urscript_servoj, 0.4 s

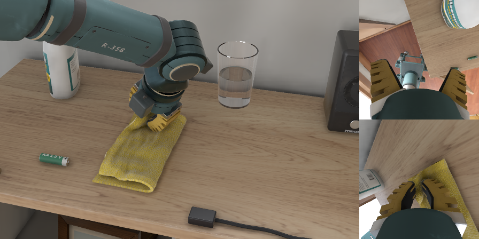R joints 32 68 14 47 1 61 -31, 697 -361 831, 18 51 -84, 9 -86 -50, 13. L joints -27 43 -2 93 -20 55 38, 546 -26 1000, 0 0 -100, 0 -100 0, 87. Torso joints 98. Camera 198 -884 1292, 62 56 -55, 67 -74 1
servoj([0.5511, 1.1791, 0.2456, 0.8249, 0.0241, 1.0728, -0.5481]) # right
rq_move(216) # right
servoj([-0.4692, 0.7539, -0.0430, 1.6173, -0.3541, 0.9536, 0.6687]) # left
rq_move(1) # left
set_torso([0.098])

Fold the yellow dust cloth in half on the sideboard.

servoj([0.5451, 1.1689, 0.2450, 0.8508, 0.0243, 1.0547, -0.5406]) # right
rq_move(148) # right
